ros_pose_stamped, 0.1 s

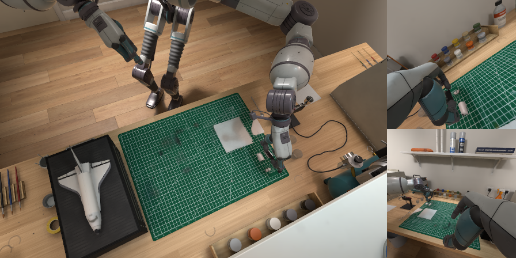R 483 156 304, -23 47 -86, 72 67 17, 35, tips 21 20 153, 22 96 155, 9 54 93. L 564 752 68, 2 2 -100, -74 -68 -3, 20, tips 25 -30 133, 25 -86 135, 8 -54 84. Camera 965 512 904, -43 -10 -90, -35 93 7
right_pose: {position: {x: 0.4831, y: 0.1559, z: 0.3040}, orientation: {x: -0.364, y: -0.892, z: -0.179, w: 0.200}}
right_gripper: {position: 0.0345}
right_thumb: {thumb_x: 0.0212, thumb_y: 0.0202, thumb_z: 0.1535}
right_index: {index_x: 0.0216, index_y: 0.0961, index_z: 0.1552}
right_middle: {middle_x: 0.0088, middle_y: 0.0541, middle_z: 0.0925}
left_pose: {position: {x: 0.5636, y: 0.7516, z: 0.0681}, orientation: {x: -0.915, y: 0.403, z: -0.005, w: 0.012}}
left_gripper: {position: 0.0201}
left_thumb: {thumb_x: 0.0246, thumb_y: -0.0296, thumb_z: 0.1333}
left_index: {index_x: 0.0252, index_y: -0.0859, index_z: 0.1352}
left_middle: {middle_x: 0.0083, middle_y: -0.0544, middle_z: 0.0845}

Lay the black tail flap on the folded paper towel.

right_pose: {position: {x: 0.4830, y: 0.1558, z: 0.3041}, orientation: {x: -0.364, y: -0.892, z: -0.180, w: 0.199}}
right_gripper: {position: 0.0346}
right_thumb: {thumb_x: 0.0213, thumb_y: 0.0200, thumb_z: 0.1535}
right_index: {index_x: 0.0216, index_y: 0.0962, index_z: 0.1552}
left_pose: {position: {x: 0.5441, y: 0.7050, z: 0.0680}, orientation: {x: -0.915, y: 0.403, z: -0.003, w: 0.010}}
left_gripper: {position: 0.0164}
left_thumb: {thumb_x: 0.0244, thumb_y: -0.0316, thumb_z: 0.1323}
left_index: {index_x: 0.0255, index_y: -0.0829, index_z: 0.1342}
left_middle: {middle_x: 0.0083, middle_y: -0.0543, middle_z: 0.0846}
